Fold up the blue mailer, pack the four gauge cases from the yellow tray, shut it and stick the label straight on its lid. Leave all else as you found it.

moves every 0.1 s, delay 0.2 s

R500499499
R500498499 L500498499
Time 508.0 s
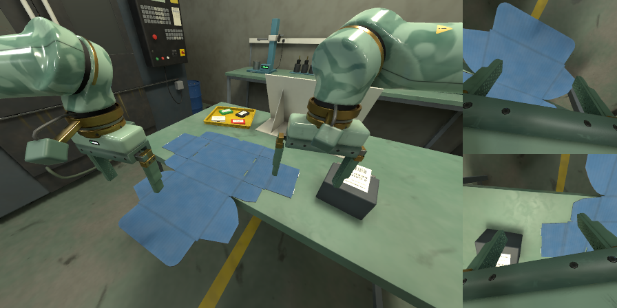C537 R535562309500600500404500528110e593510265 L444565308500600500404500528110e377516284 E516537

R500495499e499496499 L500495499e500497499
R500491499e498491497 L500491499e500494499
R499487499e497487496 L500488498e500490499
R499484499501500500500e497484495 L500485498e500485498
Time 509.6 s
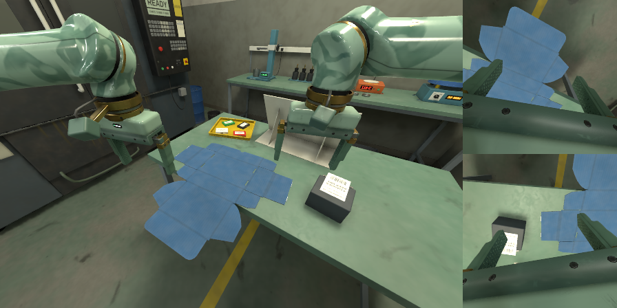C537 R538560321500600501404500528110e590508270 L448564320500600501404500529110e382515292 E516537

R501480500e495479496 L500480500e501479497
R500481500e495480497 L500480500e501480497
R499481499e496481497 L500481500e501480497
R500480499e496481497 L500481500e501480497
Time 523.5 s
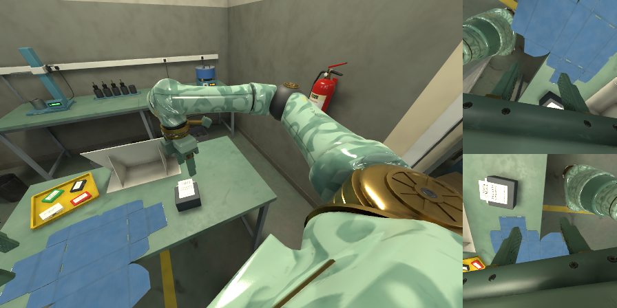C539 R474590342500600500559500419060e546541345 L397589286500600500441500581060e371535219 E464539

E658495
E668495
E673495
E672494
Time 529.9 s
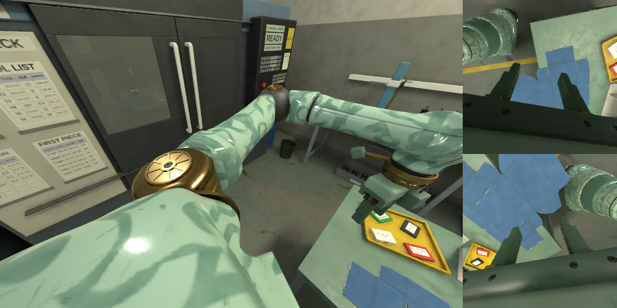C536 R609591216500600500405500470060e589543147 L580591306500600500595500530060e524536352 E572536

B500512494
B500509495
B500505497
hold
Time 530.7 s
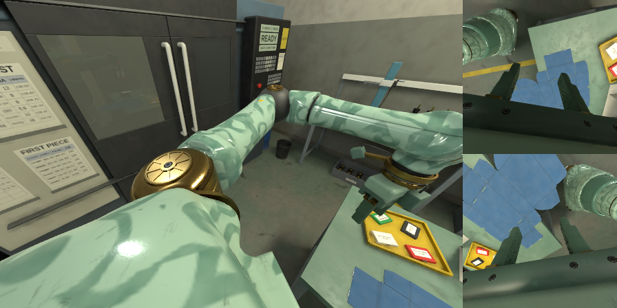C536 R609591216500600500405500470060e589543147 L580590306500600500595500530060e524536352 E572536

B501515490
B501518487
B501520485
B501523483
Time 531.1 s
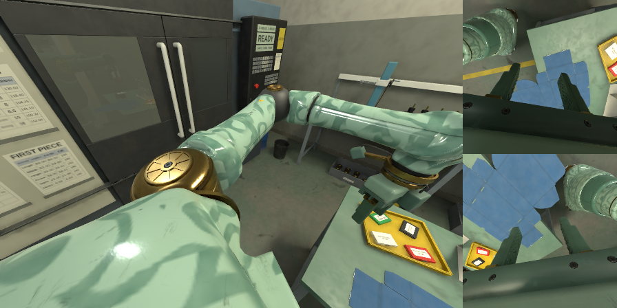C536 R609591216500600500405500470060e589543147 L580590306500600500595500530060e525536352 E572536

B501526482
B501529480
B501532478
B501535475
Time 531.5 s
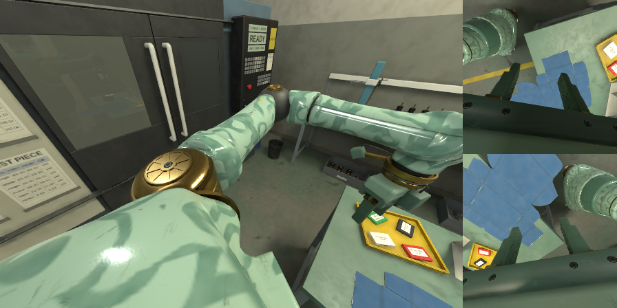C536 R609591216500600500405500470060e588543148 L580590306500600500595500530060e524536353 E572536

B502537473
B502540472
B502542471
B502544469
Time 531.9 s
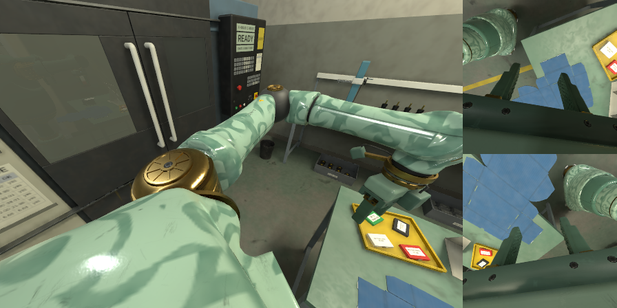C536 R609591216500600500405500470060e590543147 L580590306500600500595500530060e524536352 E572536

B502546467
B503548466
B503550465
B503551464
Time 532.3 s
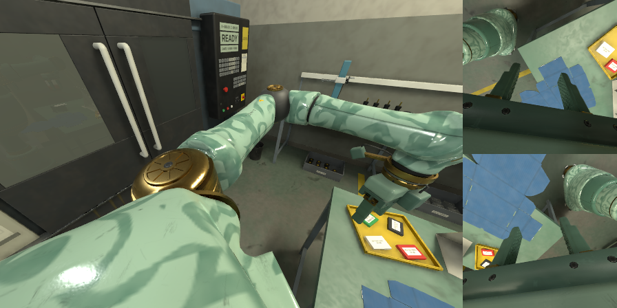C536 R609591216500600500405500470060e588543148 L580590306500600500595500530060e525536354 E572536

B503553462
B503555461
B503556461
B503556461
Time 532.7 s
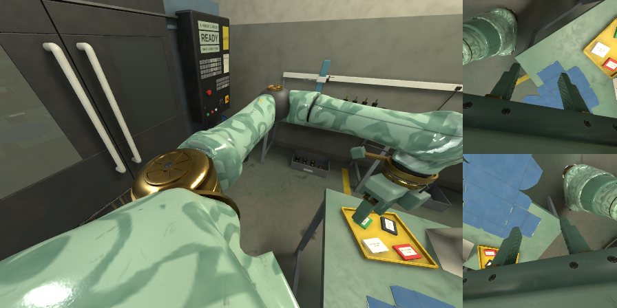C536 R609591216500600500405500470060e590543147 L580590306500600500595500530060e524536352 E572536

B503557460
B503559458
B504559458
B504559458
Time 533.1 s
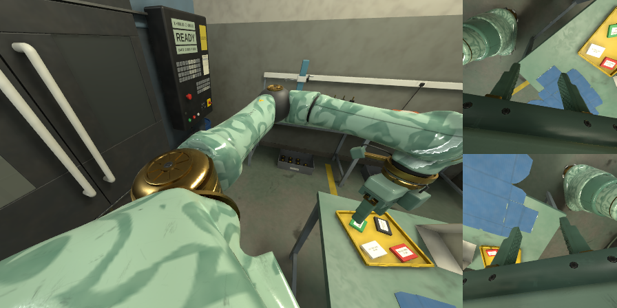C536 R609591216500600500405500470060e587543148 L580590306500600500595500530060e525536354 E572536

B504559458
B503560458
B503560458
B504559458
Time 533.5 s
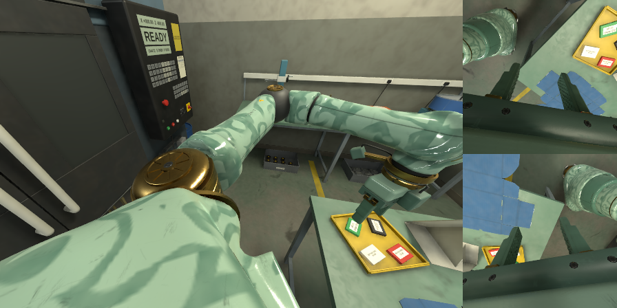C536 R609591216500600500405500470060e587543148 L580590306500600500595500530060e525536354 E572536

B504559459
B503558459
B503557459
B503557460
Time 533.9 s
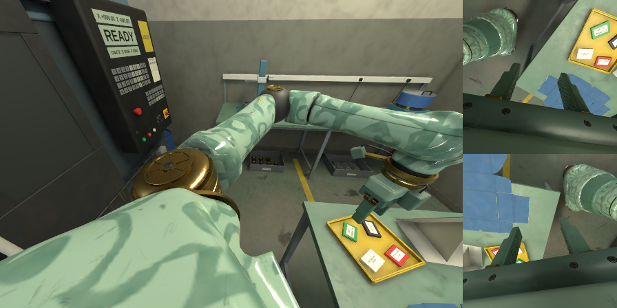C536 R609591216500600500405500470060e590543147 L580590306500600500595500530060e524536351 E572536

B503555462
B503554462
B503553463
B503551464
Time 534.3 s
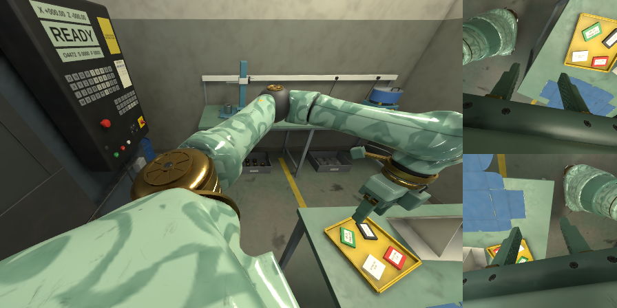C536 R609591216500600500405500470060e590543147 L580590306500600500595500530060e524536352 E572536

B503549465
B503548466
B502546468
B502543470
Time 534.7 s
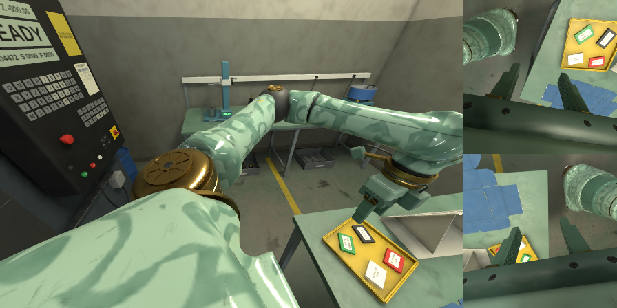C536 R609591216500600500405500470060e590543146 L580591306500600500595500530060e524536351 E572536

B502541471
B502539472
B502537474
B502534476
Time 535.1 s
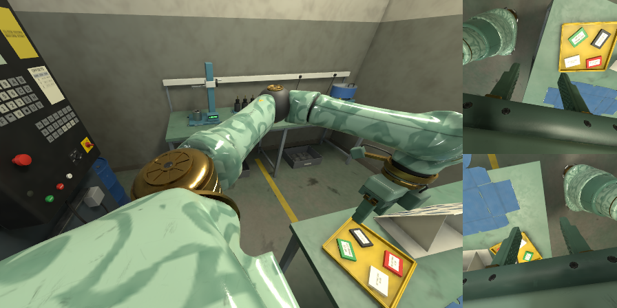C536 R609591216500600500405500470060e588543147 L580590306500600500595500530060e525536353 E572536

B501531478
B501528480
B501526482
B501523484
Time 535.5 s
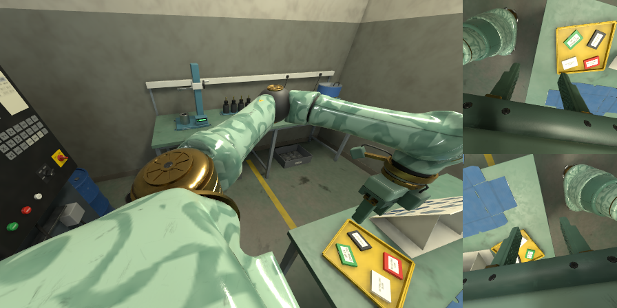C536 R609591216500600500405500470060e590543146 L580591306500600500595500530060e524536351 E572536

B501520486
B500517488
B500514490
B500510492
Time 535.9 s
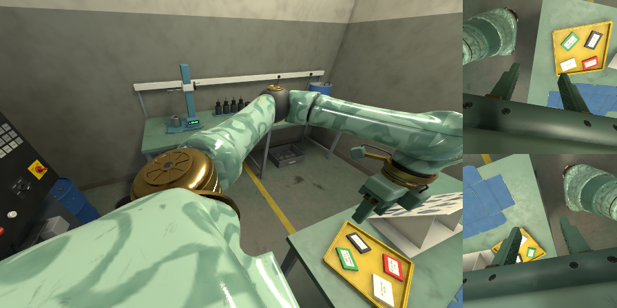C536 R609591216500600500405500470060e590543146 L580591306500600500595500530060e524536351 E572536

B500507495
B500505497
hold
B500502498
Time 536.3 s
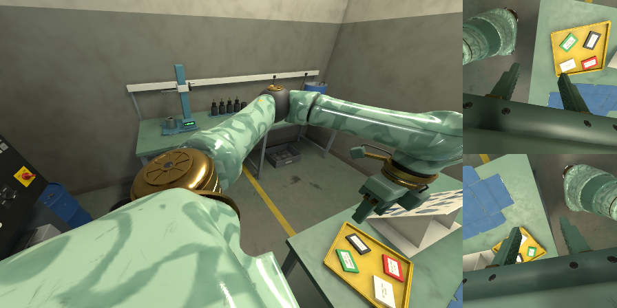C536 R609591216500600500405500470060e590543146 L580591306500600500595500530060e524536351 E572536

B500505496
B500509493
B499512490
B499515487
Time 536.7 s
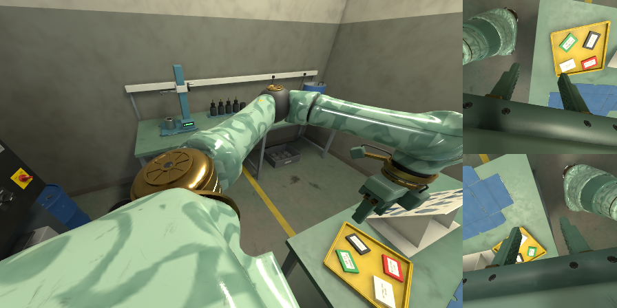C536 R609591216500600500405500470060e589543147 L580590306500600500595500530060e524536353 E572536

B499518485
B499521483
B499524480
B498527477
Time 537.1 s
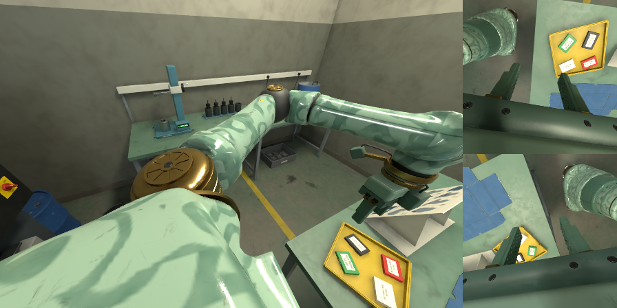C536 R609591216500600500405500470060e589543147 L580590306500600500595500530060e524536353 E572536

B498530475
B498533473
B499536471
B499538468
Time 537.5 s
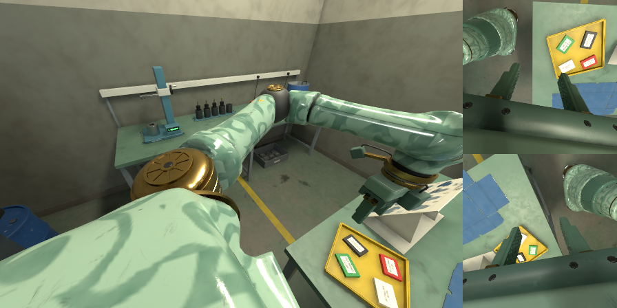C536 R609591216500600500405500470060e590543147 L580591306500600500595500530060e524536352 E572536

B498540466
B498543465
R499499500 B498545463
B498546462
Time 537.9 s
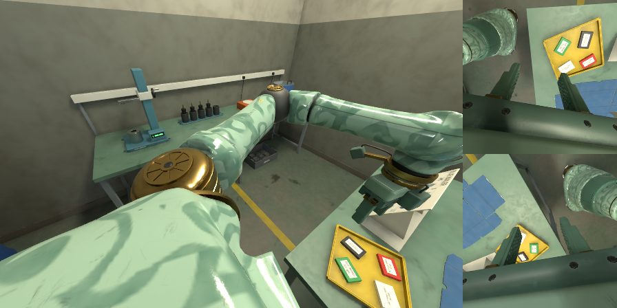C536 R609591216500600500405500470060e589543147 L580591306500600500595500530060e524536351 E572536

B498548460
B499550459
B499552457
B498553456
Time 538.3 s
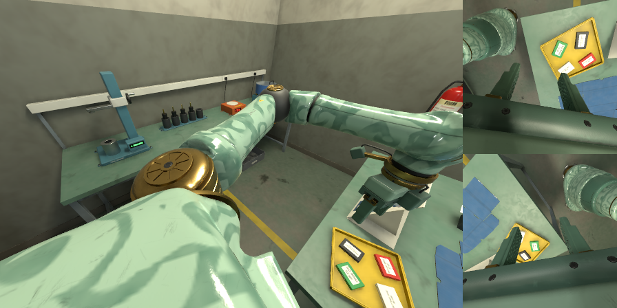C536 R609591216500600500405500470060e587543148 L580590306500600500595500530060e525536354 E572536

B498554455
B498554455
B498555454
B499556454
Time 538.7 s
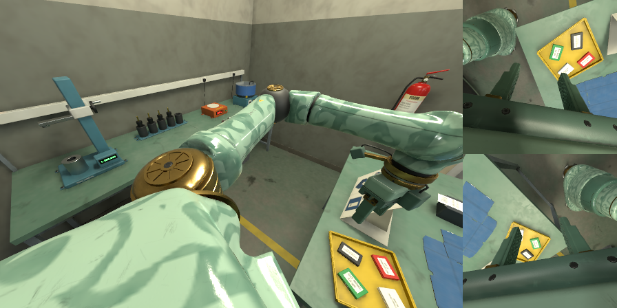C536 R609591216500600500405500470060e587543148 L580590306500600500595500530060e525536354 E572536

B499556454
B498556454
B498556454
B498556453
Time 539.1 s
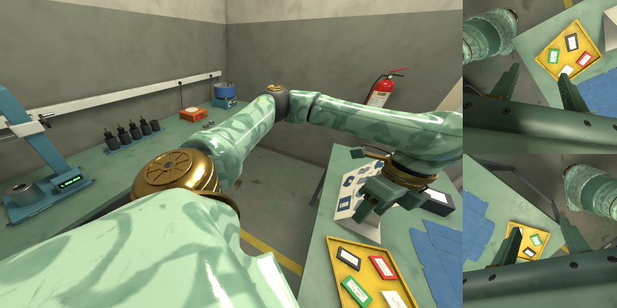C536 R609591216500600500405500470060e587543148 L580591306500600500595500530060e525536354 E572536

B498555454
B498555455
B499555455
B499553456
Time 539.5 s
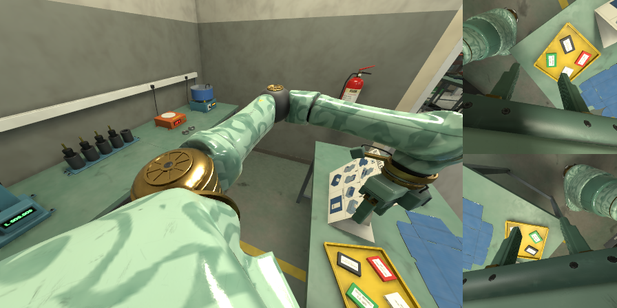C536 R609591216500600500405500470060e587543148 L580590306500600500595500530060e525536354 E572536

B498552457
B498550458
B498549459
B498547461
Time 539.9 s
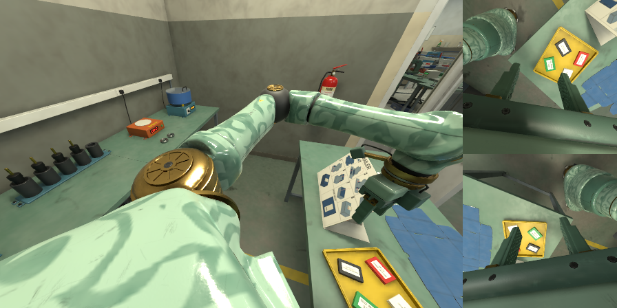C536 R609591216500600500405500470060e587543147 L580591306500600500595500530060e525536353 E572536

B498545463
B499543465
B499541466
B498539468
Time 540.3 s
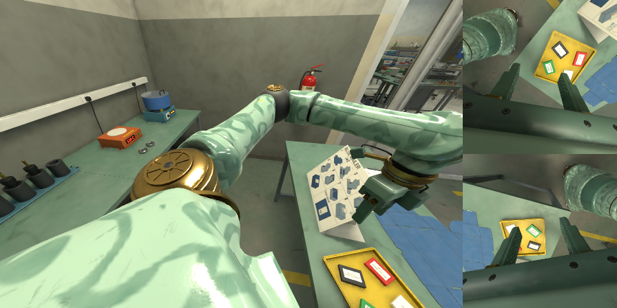C536 R609591216500600500405500470060e588543147 L580590306500600500595500530060e525536353 E572536

B498537470
B499534472
B499531474
B498528476
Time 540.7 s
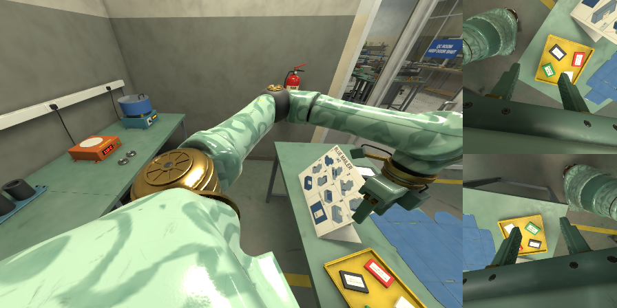C536 R609591216500600500405500470060e590543147 L580591306500600500595500530060e524536351 E572536

B498525479
B499522481
B499519484
B499517487
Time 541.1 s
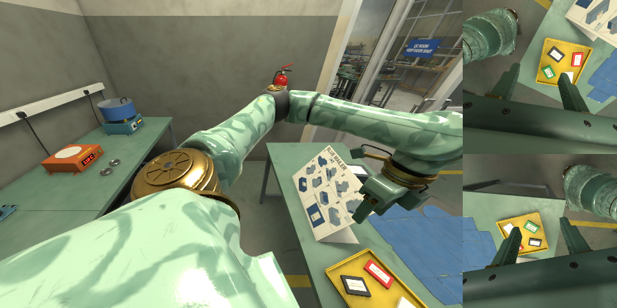C536 R609591216500600500405500470060e590543146 L580591306500600500595500530060e524536351 E572536

B499514489
B499510492
B500506495
B500503497
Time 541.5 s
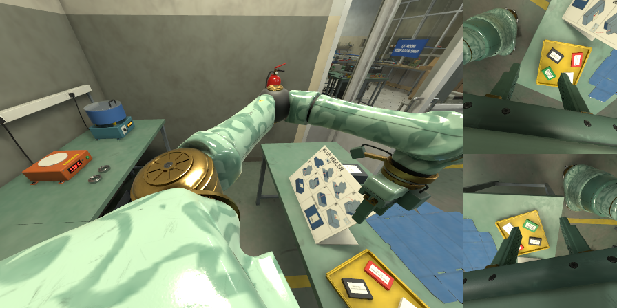C536 R609591216500600500405500470060e589543146 L580591306500600500595500530060e524536351 E572536

B500502498
B500504496
B500508493
B499513489
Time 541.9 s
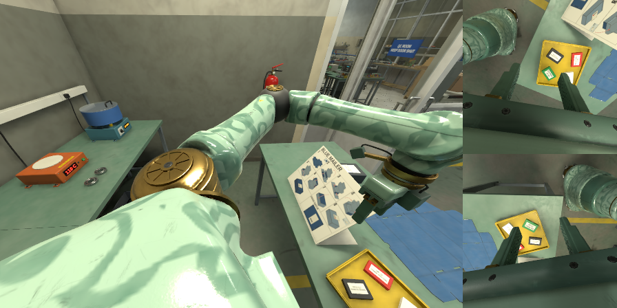C536 R609591216500600500405500470060e589543147 L580591306500600500595500530060e524536352 E572536

B499517485
B499521481
B499525478
B499529475
